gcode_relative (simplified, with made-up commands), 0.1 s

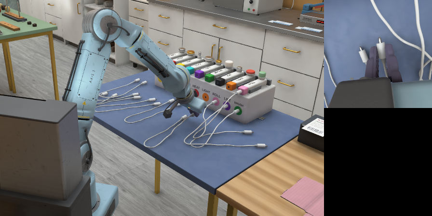R 486 -306 44, 45 -28 -85, -54 -84 0, 12. Camera -834 -489 706, 88 20 -44, 24 -97 2

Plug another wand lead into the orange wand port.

G91 G1 X7.1 Y-13.6 Z13.9 A0.0 B0.0 C0.0 S0.0
